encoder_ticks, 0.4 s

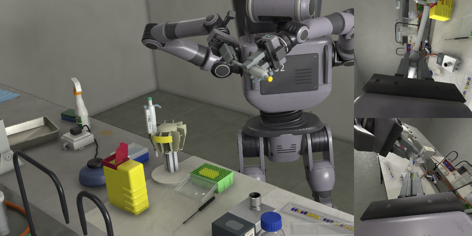R joints -18 120 56 123 -103 53 26, 472 -236 415, 92 18 -34, 34 -77 53, 6. L joints 129 -10 -116 49 -33 25 -102, 584 -191 412, 54 -77 -34, -15 31 -94, 23. Torso joints 391. Camera 2086 -325 912, -92 -6 -39, -2 99 -10
1840,3416,2689,3446,875,2656,2349,6,3512,1938,730,2603,1672,2331,887,23,391

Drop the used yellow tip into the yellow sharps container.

1852,3403,2689,3459,881,2664,2344,0,3514,1937,728,2603,1672,2330,891,0,391
